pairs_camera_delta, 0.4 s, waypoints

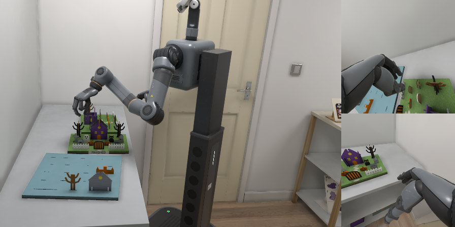R -200 -43 2242, -26 94 -21, -86 -13 49, 96, tips 17 -13 122, 29 106 123, 6 107 125, -18 107 121. L -447 -5 1715, -13 95 29, 72 -11 69, 21, tips 17 -28 124, 25 -66 125, 6 -65 125, -13 -40 67. Base. Camera 764, 9 -94 -32

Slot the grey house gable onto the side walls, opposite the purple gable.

R: position x=+0 y=+0 z=+0 rotation rx=+0.1 ry=+0.1 rz=+0.0 thumb thumb_x=+0 thumb_y=+0 thumb_z=+0 | L: position x=+34 y=+51 z=-132 rotation rx=+1.0 ry=-15.4 rz=-5.5 grip=+1 thumb thumb_x=+0 thumb_y=+0 thumb_z=+0 index index_x=+0 index_y=-1 index_z=+0 middle middle_x=+0 middle_y=-1 middle_z=+0 ring ring_x=+0 ring_y=+0 ring_z=+0 | base forward=+0 left=+0 turn_left=+0.0
